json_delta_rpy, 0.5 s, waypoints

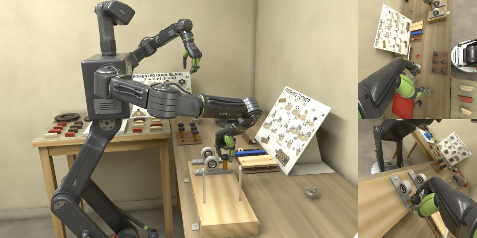R 447 -308 933, 0 0 -100, -50 87 0, 23, tips 15 21 125, 15 73 125, 6 44 74, -10 40 66, -21 39 59. L 379 298 1173, -21 28 -94, -58 74 34, 40, tips 15 -19 124, 23 -75 126, 6 -74 125, -10 -41 66, -21 -39 60. Base. Camera 232 -1345 1407, 5 95 -29, 100 -6 -5

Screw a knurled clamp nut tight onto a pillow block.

{"right": {"position": {"x": 0.0, "y": 0.7, "z": 0.5}, "rotation": {"roll": 0.0, "pitch": 0.2, "yaw": -0.4}, "grip": 0.13, "thumb": {"thumb_x": 0.0, "thumb_y": 6.0, "thumb_z": 0.0}, "index": {"index_x": 0.0, "index_y": -10.0, "index_z": 0.0}, "middle": {"middle_x": 0.0, "middle_y": -0.4, "middle_z": -0.3}, "ring": {"ring_x": -0.1, "ring_y": 0.0, "ring_z": -0.8}, "little": {"little_x": 0.6, "little_y": -0.7, "little_z": -0.3}}, "left": {"position": {"x": 0.5, "y": 0.5, "z": -0.4}, "thumb": {"thumb_x": -0.7, "thumb_y": 0.3, "thumb_z": 0.1}, "ring": {"ring_x": 0.0, "ring_y": -0.2, "ring_z": -0.5}, "little": {"little_x": 0.2, "little_y": 0.0, "little_z": 0.0}}, "base": {"forward": 0.1, "left": 0.1, "turn_left": 0.0}}
